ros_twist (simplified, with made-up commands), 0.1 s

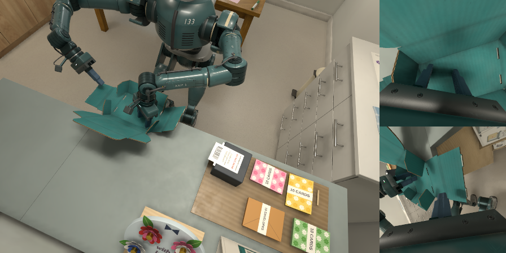R 460 -205 49, 12 70 -71, -1 -71 -70, 0. L 534 39 16, 16 -10 -98, -52 -86 0, 48. Base. Camera 873 302 741, -47 -9 -88, -37 93 10

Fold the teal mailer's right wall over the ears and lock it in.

right_twist: {linear: {x: -0.023, y: -0.156, z: -0.100}, angular: {x: 0.09, y: 0.01, z: -0.03}}
right_gripper: {position: 0.001}
left_twist: {linear: {x: 0.000, y: 0.000, z: 0.000}, angular: {x: 0.00, y: 0.00, z: 0.00}}
left_gripper: {position: 0.048}
cmd_vel: {linear: {x: 0.000, y: 0.000}, angular: {z: 0.00}}
